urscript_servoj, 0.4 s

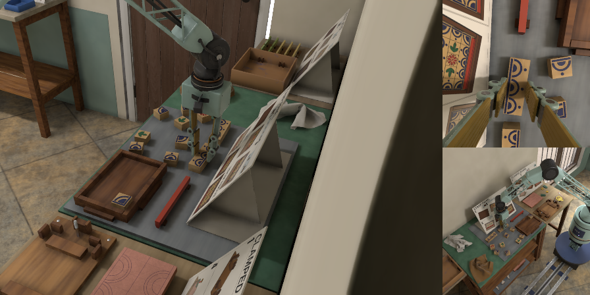R joints 40 45 87 0 48 -37, 700 -555 877, 0 0 -100, 5 100 0, 38. Torso joints 41. Base. Camera -201 -897 1645, 75 24 -61, 35 -93 7
servoj([0.6918, 0.7856, 1.5179, 0.0005, 0.8409, -0.6445])
rq_move(199)
set_torso([0.041])
set_base([0.000, 0.000, 0.0000])

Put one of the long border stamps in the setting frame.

servoj([0.6927, 0.7309, 1.5118, 0.0014, 0.9013, -0.6460])
rq_move(215)
